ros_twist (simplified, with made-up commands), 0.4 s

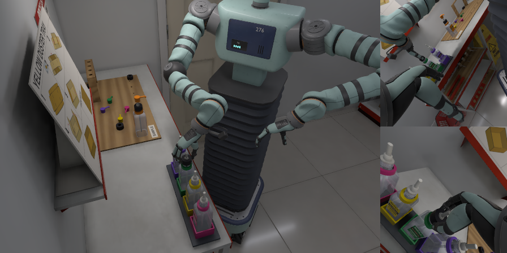R 547 -25 177, 0 1 -100, 78 -63 0, 29, tips 13 19 105, 17 61 105, 4 60 105. L 337 211 182, 0 0 -100, -50 87 0, 81, tips 13 10 103, 18 -89 104, 3 -90 105. Base. Camera 1122 280 879, -68 -35 -65, -47 89 1

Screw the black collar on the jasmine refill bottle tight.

right_twist: {linear: {x: -0.001, y: 0.000, z: 0.000}, angular: {x: -0.01, y: 0.00, z: -0.66}}
right_gripper: {position: 0.014}
right_thumb: {thumb_x: 0.001, thumb_y: -0.002, thumb_z: 0.000}
right_index: {index_x: 0.002, index_y: 0.002, index_z: 0.003}
right_middle: {middle_x: 0.000, middle_y: 0.000, middle_z: 0.000}
left_twist: {linear: {x: 0.000, y: 0.001, z: 0.000}, angular: {x: 0.00, y: 0.00, z: 0.00}}
left_gripper: {position: 0.081}
left_thumb: {thumb_x: 0.000, thumb_y: 0.000, thumb_z: 0.000}
left_index: {index_x: 0.000, index_y: 0.000, index_z: 0.000}
left_middle: {middle_x: 0.000, middle_y: 0.000, middle_z: 0.000}
cmd_vel: {linear: {x: 0.000, y: 0.000}, angular: {z: 0.000}}
